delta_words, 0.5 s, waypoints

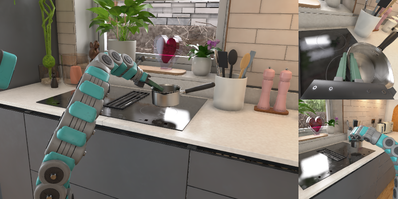R 60 293 1183, 74 52 42, 57 -16 -81, 9. Camera 1291, 1 28 96, 100 -3 0

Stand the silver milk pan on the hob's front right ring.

R left 29 down 1 away 24 tipnear 1 ccw 2 tipright 1 close 9
